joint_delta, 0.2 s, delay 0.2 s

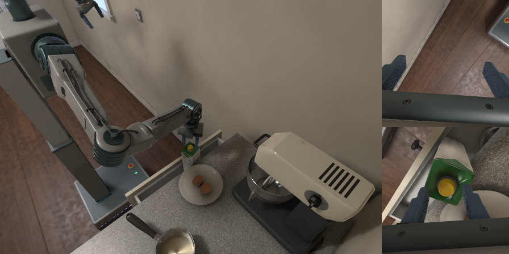R joints -18 75 102 71 -82 150, 378 -586 256, -11 -3 -99, 67 -74 -5, 47. L joints 2 110 133 -81 63 -19, 420 388 540, 26 -8 -96, -86 -47 -19, 110. Torso joints 929. Camera 13 -1096 1053, 40 55 -74, 78 -63 -4

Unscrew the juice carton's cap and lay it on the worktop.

R491512495516517535500 L500501500500499500500
